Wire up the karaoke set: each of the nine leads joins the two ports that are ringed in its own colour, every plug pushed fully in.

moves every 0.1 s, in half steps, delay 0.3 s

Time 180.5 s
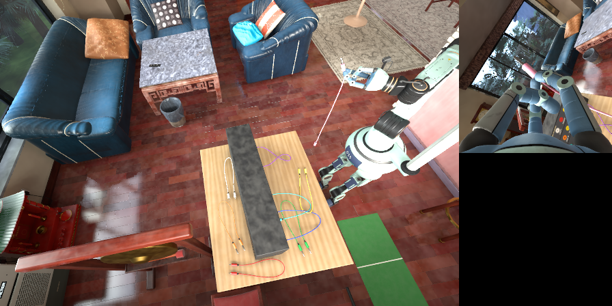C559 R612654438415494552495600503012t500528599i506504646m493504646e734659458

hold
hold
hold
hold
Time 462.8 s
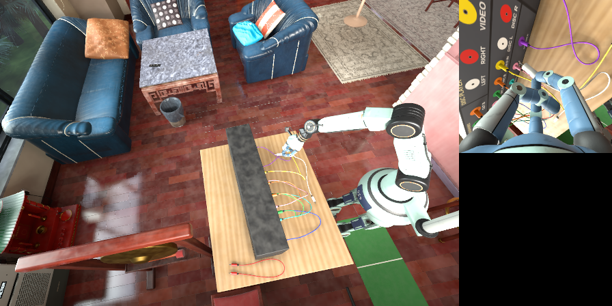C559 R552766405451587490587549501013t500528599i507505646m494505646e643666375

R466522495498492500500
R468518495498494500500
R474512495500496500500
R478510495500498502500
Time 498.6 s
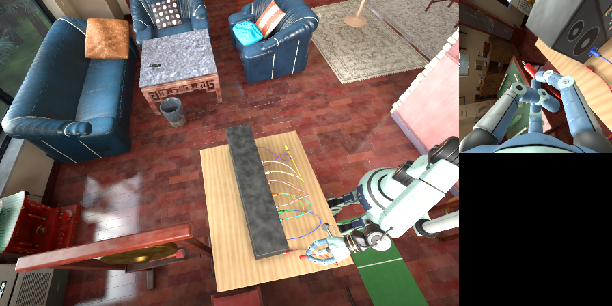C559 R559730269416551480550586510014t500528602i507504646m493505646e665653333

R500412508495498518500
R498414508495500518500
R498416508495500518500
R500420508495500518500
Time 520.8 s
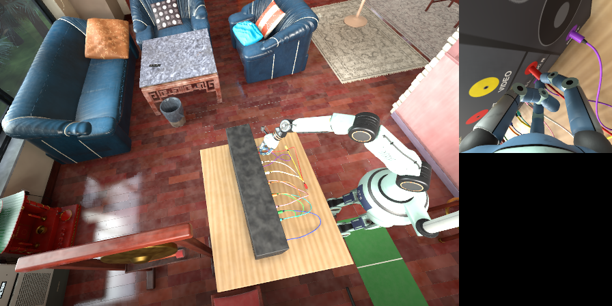C559 R520774416439578488577562515026t500528602i510515646m491514646e625687386

hold
hold
hold
hold
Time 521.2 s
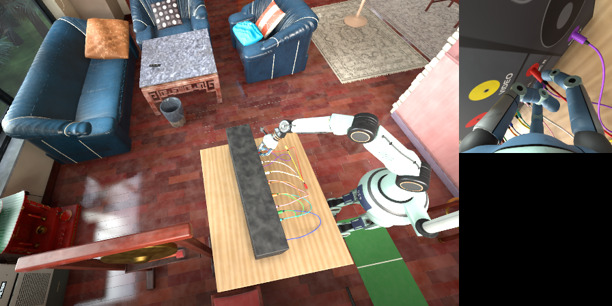C559 R520775416438578488576563515026t500529602i513511648m488512648e625687386

R522492501504496498500
R550482502506488496500
R582478495512470492500i497503499m502502499
R601480483518454489500i500501499m499500499
R609486470518444487500i502499499m497499499
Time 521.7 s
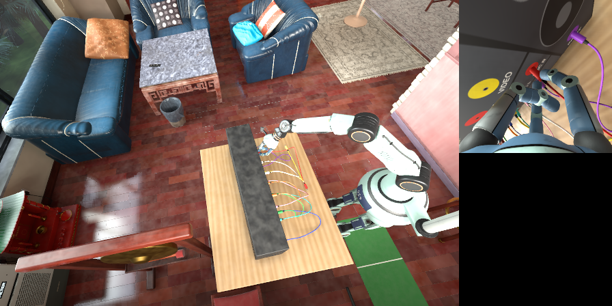C559 R523774416440579488577562518023t500529602i512510648m490510648e628683386

R609496458514440488500i503497500m497498500
R602508451510438490500m497498500
R598516445508436490500
R594524441504434490500i501499500
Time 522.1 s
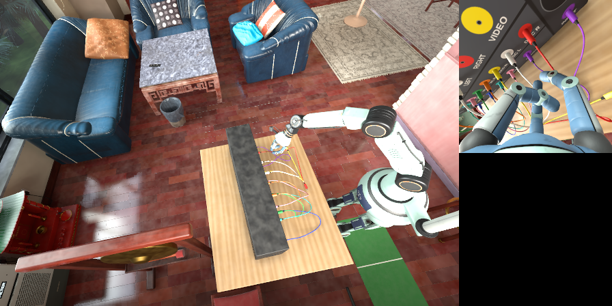C559 R545770411451585479569552550023t500528602i511510647m489510647e638672383

R590530439498432490500
R584542437494432490500
R576552439490432492500
R568564442484432493500
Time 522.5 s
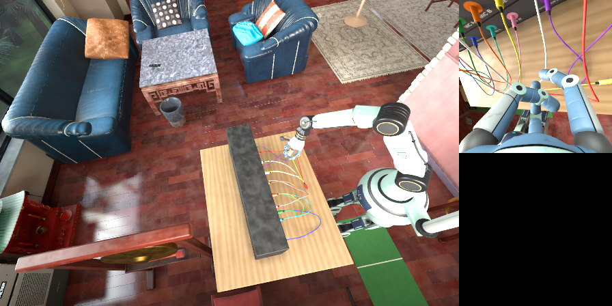C559 R567775399471589464540545580023t500529602i513508647m487508647e642668381

R558572450482436493500
R539570465482450495500
R521560479486464496500
R512546490490478496500
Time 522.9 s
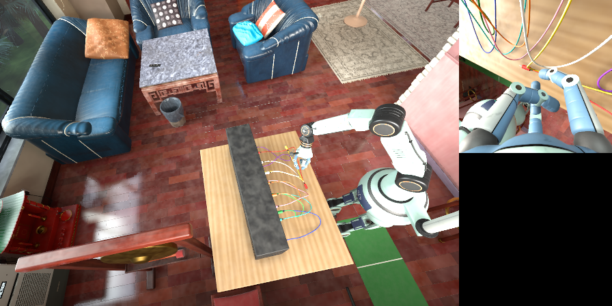C559 R584787385497586448500552586023t500529602i513508647m487508647e635675383

R504532496
R502518500498498498500
R500508500
R500502500
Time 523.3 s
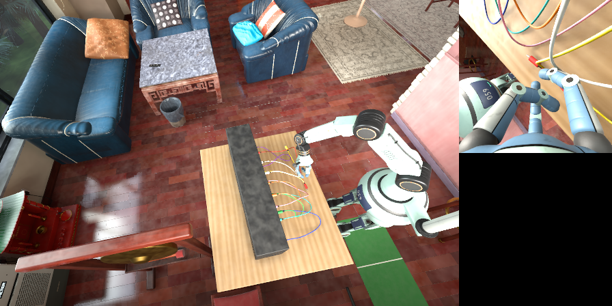C559 R589798381513580442482560578023t500528602i513508647m487508647e628684386

hold
R500500500
hold
R500498502500502500500
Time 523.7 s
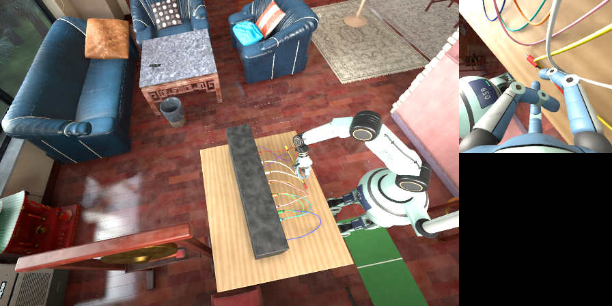C559 R589800381514580441482560578023t500528602i513508647m487508647e627685387

R502484508504512500500
R504468514508524502500
R505460520514546500500
R505460524518566497500
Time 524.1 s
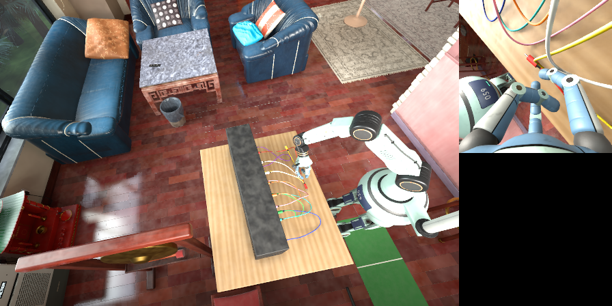C559 R589799382511581442485559579023t500529602i513508647m487508647e628683387

R501464528518576497500
R497470528516578497500
R495474532514580498500
R491476536512580498500
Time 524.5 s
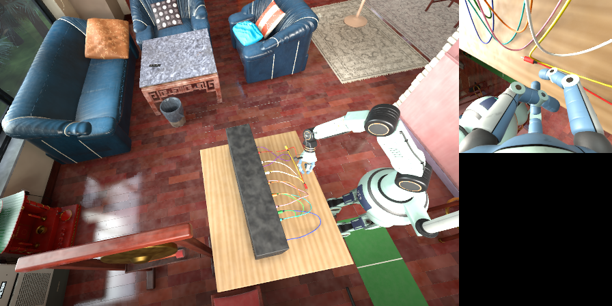C559 R589791387488587452523550584023t500528602i513508647m487508647e640670383

R489482538510580498500
R487486540508580500500
R485492543508580502500
R483496543506578504500
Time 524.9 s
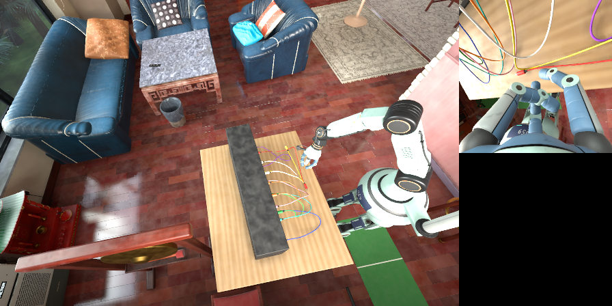C559 R587786396466591474569542559023t500529602i513508647m487508647e649662377

R483502543504580504500
R481506545504580506500
R480510545504580508500
R481516543502580508500
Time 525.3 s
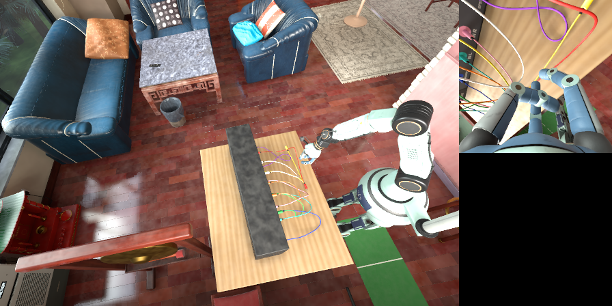C559 R583785406457590502590543510023t500528602i513508647m487508647e652660374

R481522541502580510500
R479524539504580512500
R479530537508578514500
R481534533508574514500
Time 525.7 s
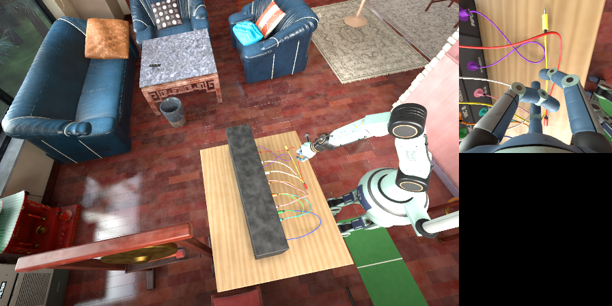C559 R580788417461587529576549457023t500529602i513508647m487508647e646663373

R485534527508562512500
R489532520506548510500
R490530514504530506500
R492524510504516502500
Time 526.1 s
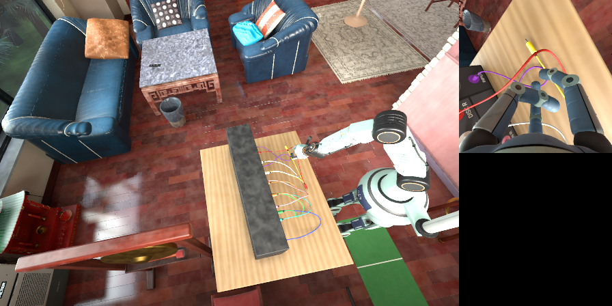C559 R576795425475582552538557428023t500528602i513508647m487508647e634671372

R496516506
R498508504500502500500
R498502502
hold
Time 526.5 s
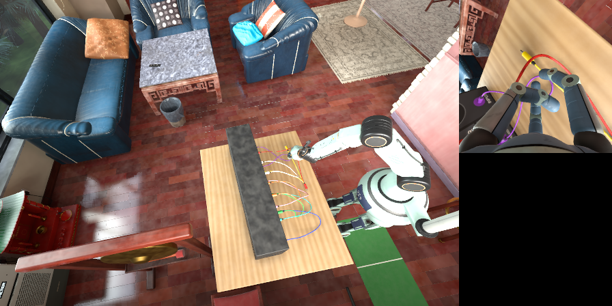C559 R575800427482580557525560424024t500529602i513508647m487508647e628677373

hold
hold
R497508516500502500500
R493518532500506500500
R491522532
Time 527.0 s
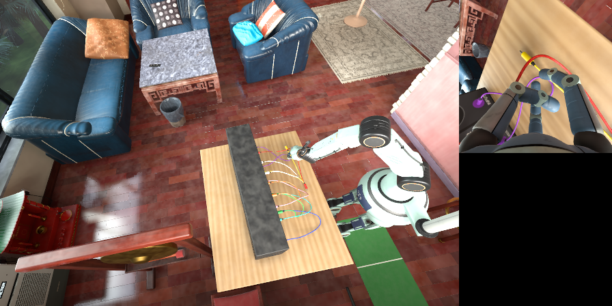C559 R575800428482580557525560424023t500528602i513508647m487508647e628677373

R491520526
R495518520
R497516516
R496510512
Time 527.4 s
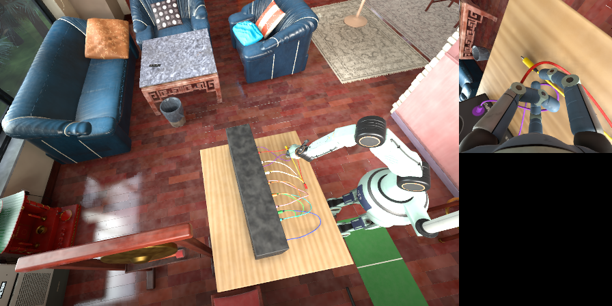C559 R573804433484580558523560423024t500529602i513508647m487508647e625682377

R498506506
R500504502
hold
hold
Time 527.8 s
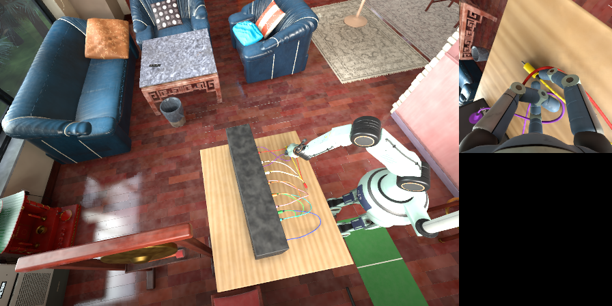C559 R572807437483580558523560423023t500528602i513508647m487508647e624684379

hold
Ri490494496m510494496
hold
Ri491495496m509494496
Ri493497497m507496497
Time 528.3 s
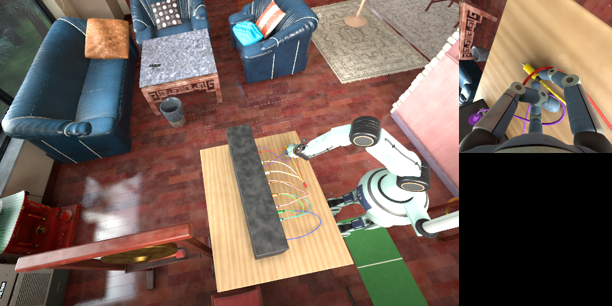C559 R572807437483580558523560423023t500529602i513507647m487508647e624685379

Ri489496495m510496496
Ri488497495m511497496
Rt500499497i486499493m513498494
Ri484499491m516499492
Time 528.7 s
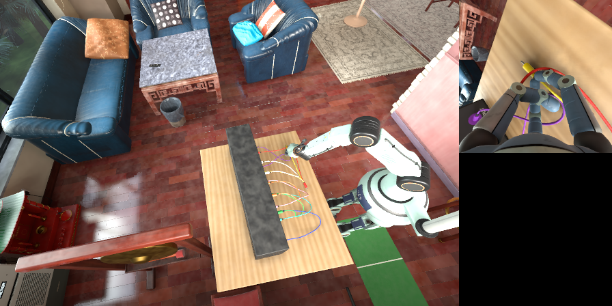C559 R572807437483580558523560423013t500528602i507502645m493502645e624685379

Ri483501491m517500491
Ri482502491m518501491
hold
hold
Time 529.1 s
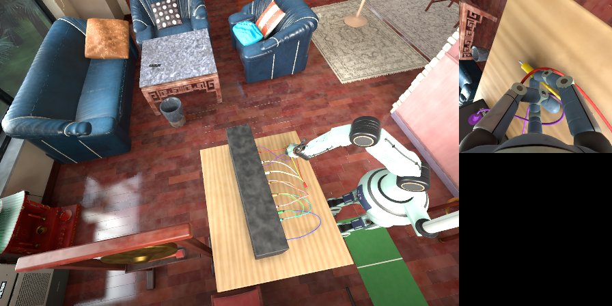C559 R572807437483580558523560423011t500528599i506502645m493502646e624685379

Rt500500501m513499493
R500498498t500501502
R502490494t500501502
R504484486
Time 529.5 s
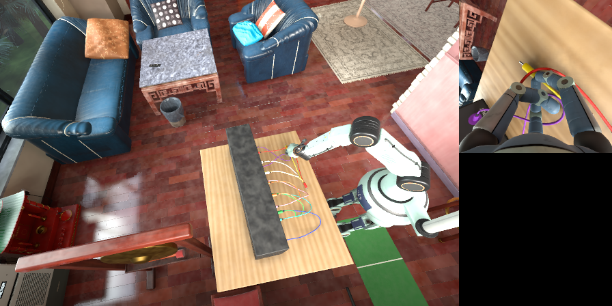C559 R572807437483580558523560423012t500527599i506505646m494504646e624685379

R509478472t500499499i484497491
R513476458t500499498
R516480445
R516484441
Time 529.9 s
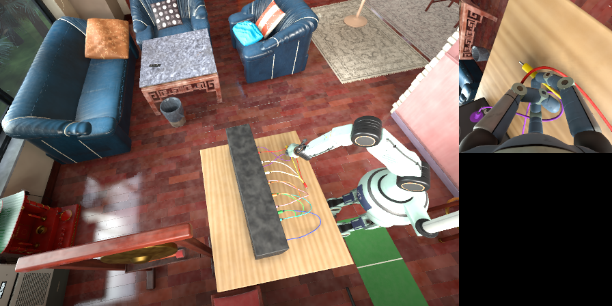C559 R573805434483580558523560423014t500528601i505506646m493505646e626681377

R516486443
R514486451
R511486468
R505488482
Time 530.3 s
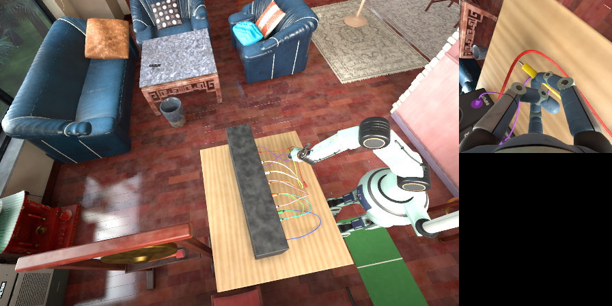C559 R576801422483580558523560423013t500527599i505506646m493505646e628676370

R502494492
R502498496
hold
hold
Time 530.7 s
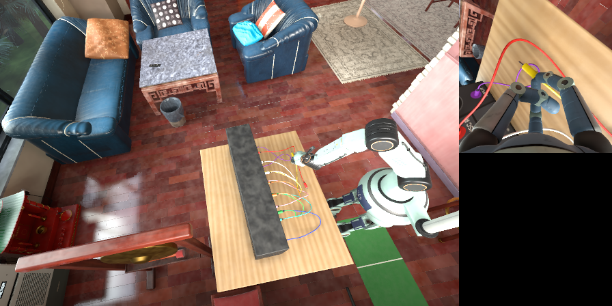C559 R578798416483580558522560423013t500527599i505506646m493505646e630673367

hold
hold
hold
hold
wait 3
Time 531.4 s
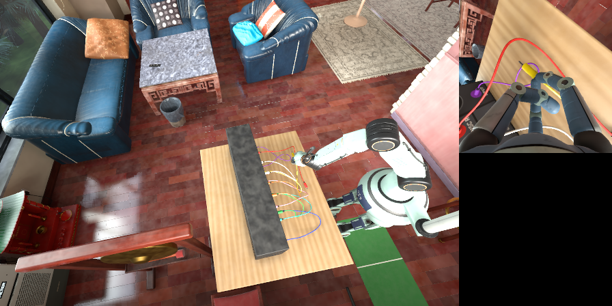C559 R579798416483580558523560423013t500527599i505506646m493505646e630673366

hold
hold
hold
hold
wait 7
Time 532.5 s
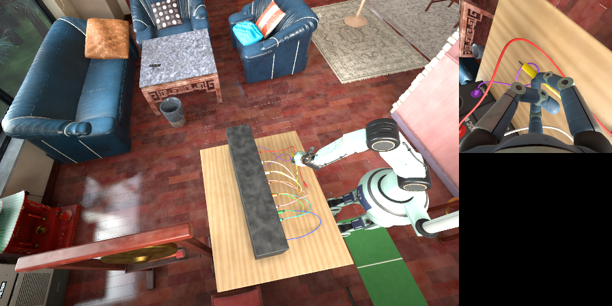C559 R579798416483580558523560423013t500527599i505506646m493505646e630673366

hold
hold
hold
hold
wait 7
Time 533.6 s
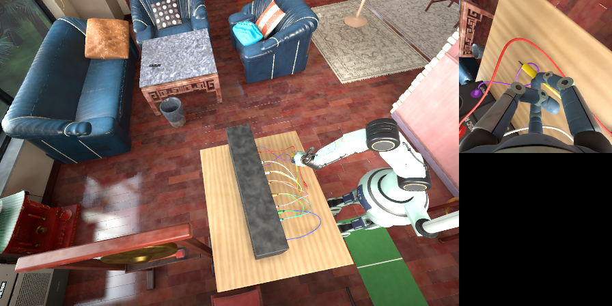C559 R579798416483580558523560423013t500527599i505506646m493505646e630673366

hold
hold
hold
hold
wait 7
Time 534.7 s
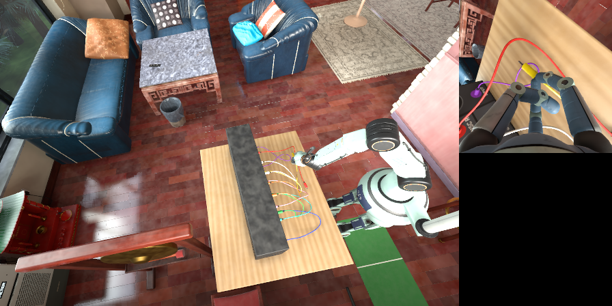C559 R579798416483580558523560423013t500527599i505506646m493505646e630673366

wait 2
R502480500500496504500
R506458500496490506500
R508434502492478510500
R506418504490466514500
R502410504488458514500
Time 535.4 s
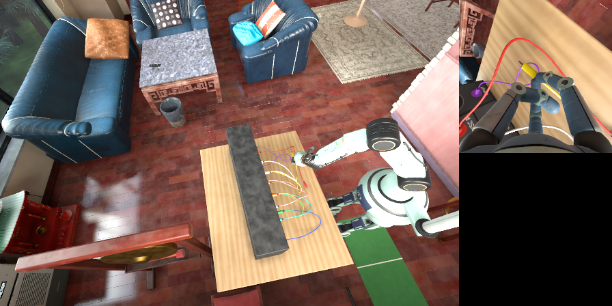C559 R579795416480580557523560424013t500527599i505506646m493505646e634669366

R492406504490454514500
R478404505494450512500
R464408505498446508500
R444416506502444506500
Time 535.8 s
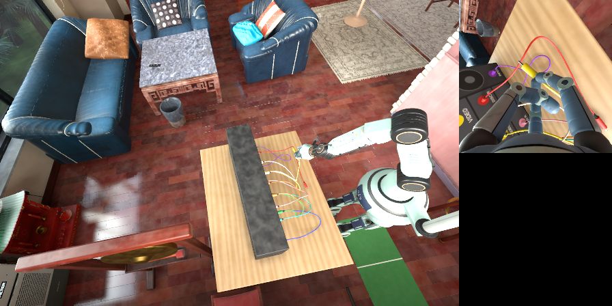C559 R579777416459580543538558428013t500527599i505506646m493505646e654657366

R430430506504442502500
R420448505506442496500
R416464503508444492500
R416480501510444490500
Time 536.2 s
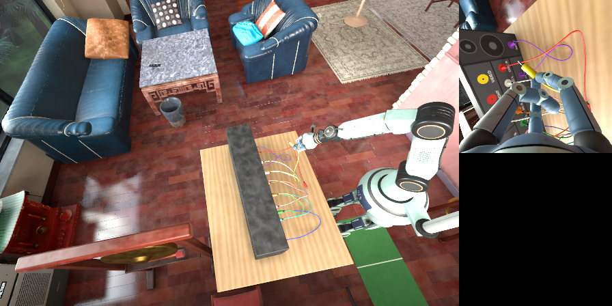C559 R569758416441578522561560448013t500527599i505506646m493505646e660654367

R418492497512446488500
R420504495512450486500
R424512493511452484500
R436514492512462488500
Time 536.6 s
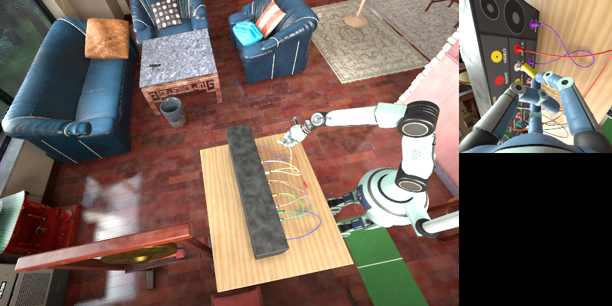C559 R551751416443582502581557483013t500527599i505506646m493505646e649661374

R450514492510474492500
R464512491506484496500
R474510495504490500500
R484506499
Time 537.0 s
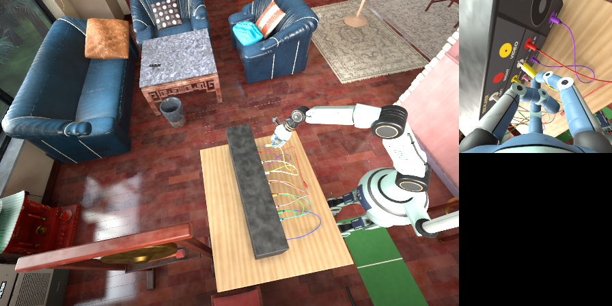C559 R536753415454588492587547515013t500527599i505506646m493505646e635673379

R492504498
hold
hold
hold
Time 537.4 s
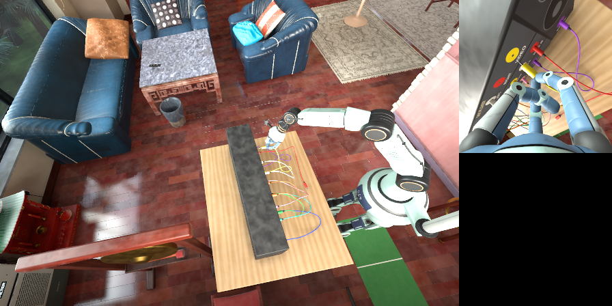C559 R531755414456589492586545522013t500527599i505506646m493504646e632676380

hold
hold
R494500500502496494500
R490500498502494488500
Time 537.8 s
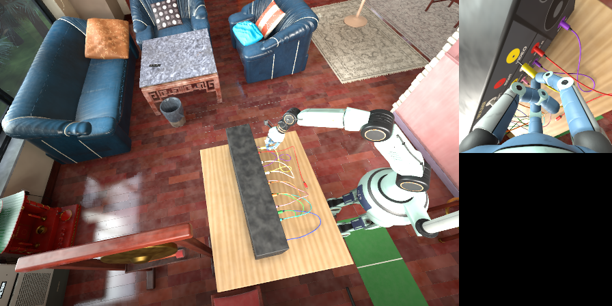C559 R531755413455589492586545522013t500527599i505506646m493504646e632676380

R490502498502496492500
hold
hold
hold
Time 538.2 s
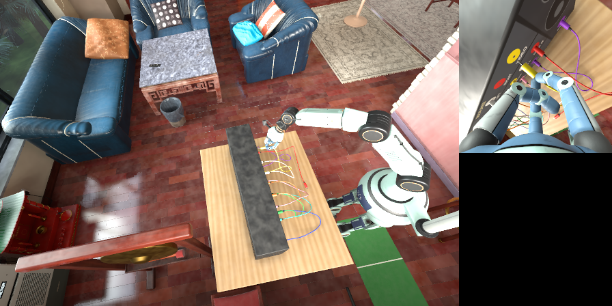C559 R530756413460591491588541525013t500527599i505506646m493504646e629679381

hold
hold
hold
hold
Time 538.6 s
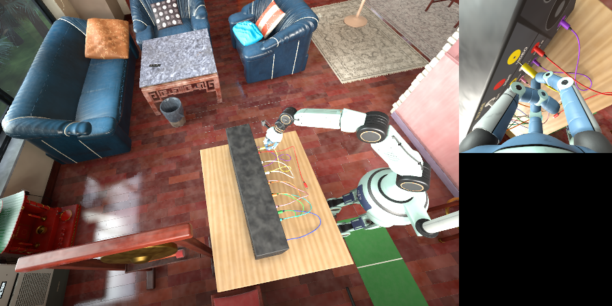C559 R529756413460591492588541525013t500527599i505506646m493504646e629679381

R508500502500498496500
R516500503
R528500507502500494500
R540498509502500490500
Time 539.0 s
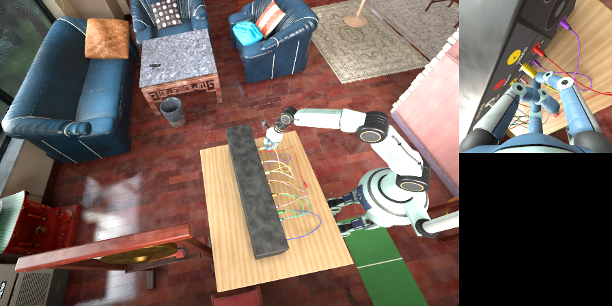C559 R530756413461592491588540525013t500527599i505506646m493504646e629679381

R548498508502500486500
R554500510504500486500
R550498510504500490500
R544498509502500492500
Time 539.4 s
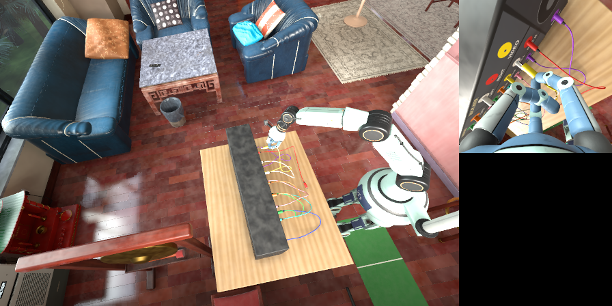C559 R537756415466594492590535526013t500527599i505506646m493504646e632676380

R530500507
R518502503
R508500502500500498500
hold
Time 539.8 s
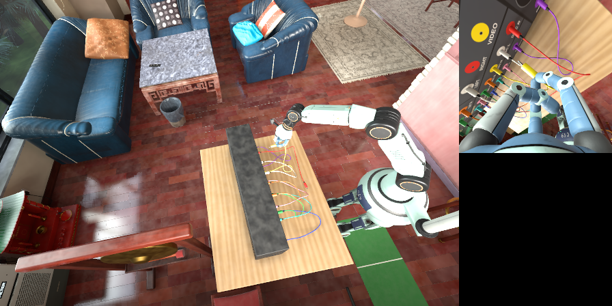C559 R548756417473596494592528526013t500527599i505506646m493504646e637672380

hold
hold
hold
hold
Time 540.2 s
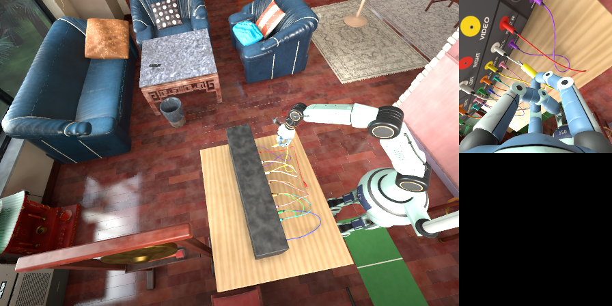C559 R549756417474596494593527526013t500527599i505506646m493504646e637671380

hold
hold
hold
hold
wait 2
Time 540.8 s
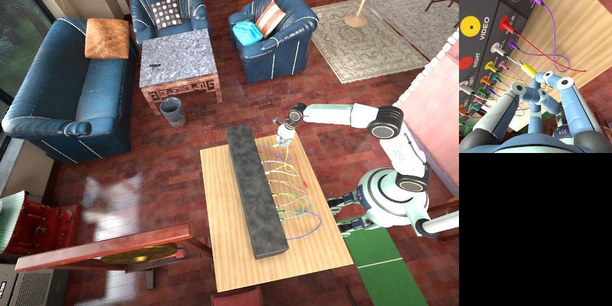C559 R549756417474596494593527526013t500527599i505506646m493504646e637671380

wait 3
R518494503498504500500
R536488507496506498500
R530484507492508500500
R504484504490508504500
R454498494488504508500
R413510485486500510500
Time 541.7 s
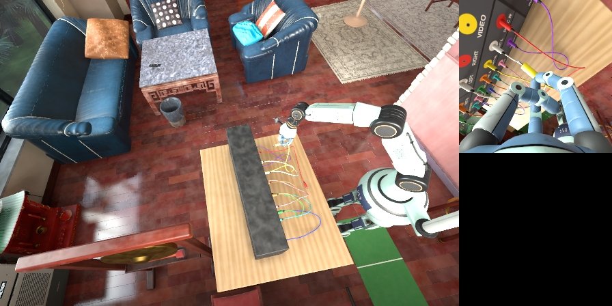C559 R554754418474596492593527523013t500527599i505506646m493504646e641668380

R411516485488498510500
R429512486492498510500
R450506490496498510500
R468504493498498506500
